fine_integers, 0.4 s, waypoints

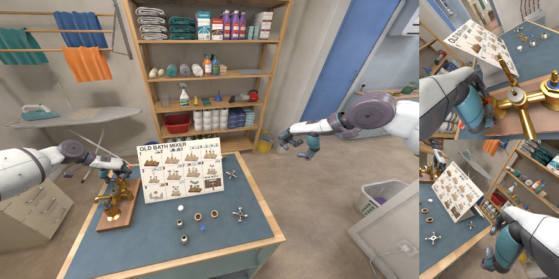R 475 -421 334, 0 2 -100, 90 44 1, 18, tips 24 31 133, 26 85 135, 9 55 92. L 667 358 105, 0 0 -100, -28 96 0, 8, tips 25 -36 133, 26 -77 135, 9 -54 88. Base. Camera 121 -15 708, 79 -15 -59, -18 -98 0
47514,-42091,33385,-16535,-26654,-237,1813,2414,3142,13329,2562,8512,13531,888,5478,9242,66672,35837,10512,-4468,31093,-12,839,2475,-3641,13279,2636,-7655,13499,889,-5386,8789,0,0,0

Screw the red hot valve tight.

47594,-42180,33279,-16524,-26638,-238,1832,2399,3144,13279,2560,8525,13537,889,5479,9254,66529,35366,10502,9152,30111,48,0,2554,-5086,12676,2850,-6343,12788,889,-5382,8253,16,9,0
